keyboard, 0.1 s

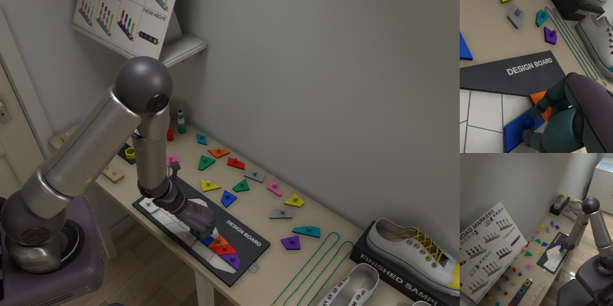R -72 920 639, 0 100 0, 99 0 -15, 9, tips 15 30 124, 15 62 126, 6 44 66, -10 42 58, -22 41 53. Camera 955, 0 69 72, 100 -1 0

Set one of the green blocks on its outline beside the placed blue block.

> d5 r15 w7 z2 ring 0 -1 4
